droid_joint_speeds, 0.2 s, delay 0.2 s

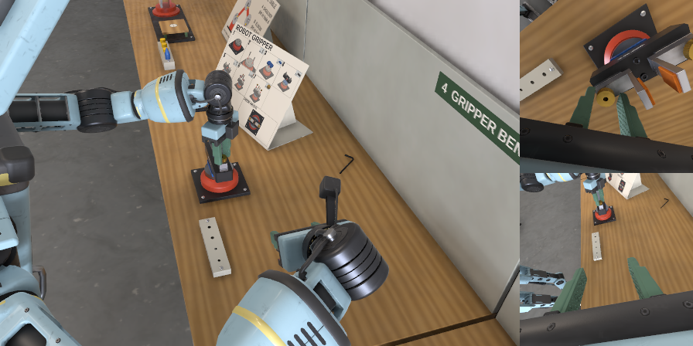R joints 96 80 -66 90 -44 79 -62, 461 -397 370, 25 78 -58, 95 -30 1, 60. L joints 82 5 -48 50 -133 102 150, 614 113 146, 0 0 -100, 88 47 0, 32. Torso joints 490. Base. Camera 101 -816 938, 44 64 -63, 83 -56 1

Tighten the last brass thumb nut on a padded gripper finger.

[0.00, 0.00, 0.00, 0.00, 0.00, 0.00, 0.00, 0.46, 0.03, -0.04, -0.01, -0.08, 0.00, 0.01, 0.01, 1.00, 0.000, 0.000, 0.000, 0.00]
